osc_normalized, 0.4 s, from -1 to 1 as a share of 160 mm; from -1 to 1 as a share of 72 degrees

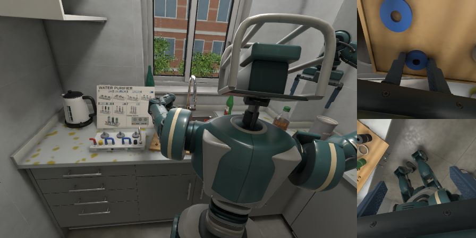R 281 -249 459, 0 0 -100, -48 -88 0, 110. L 606 431 29, -1 17 -99, -100 -5 0, 37. Base. Camera -428 116 686, 85 17 -50, 24 -97 7

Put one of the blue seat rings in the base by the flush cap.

[0.000, 0.000, 0.000, 0.000, 0.000, 0.000, -1.00, -0.008, 0.008, 0.212, 0.000, 0.000, 0.000, 0.57, 0.000, 0.000, 0.000]
